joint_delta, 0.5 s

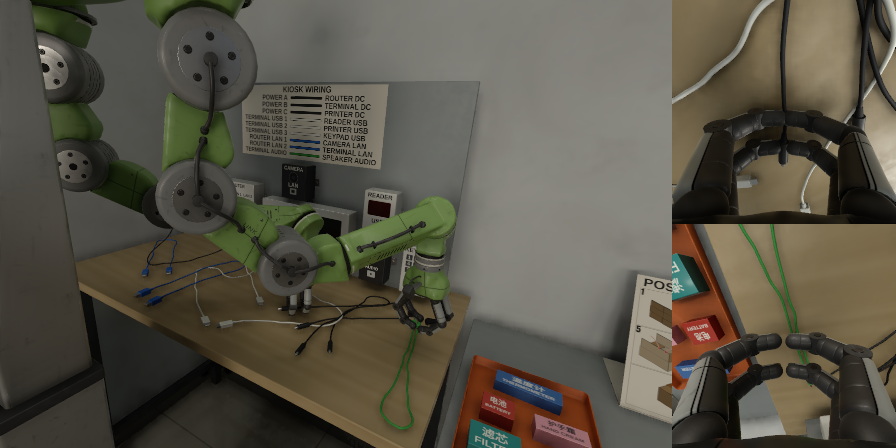R joints 38 -7 43 71 133 132 14, 414 -453 923, 5 0 -100, 17 99 0, 3, tips 19 -9 131, 18 10 130, -18 9 131, -18 -9 130. L joints -44 6 44 37 144 109 -128, 411 -124 851, -3 4 -100, -74 -68 0, 0, tips 18 5 129, 18 -4 129, -18 -10 129, -18 10 129. Torso joints 817. Base. Camera -247 -581 1336, 85 46 -28, 49 -87 6

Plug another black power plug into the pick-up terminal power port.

R500500500500500500500499t500500500i500500500m500500500r500500500 L501471569513459578458501t500482486i500527476m500529477r500471476 B500500500
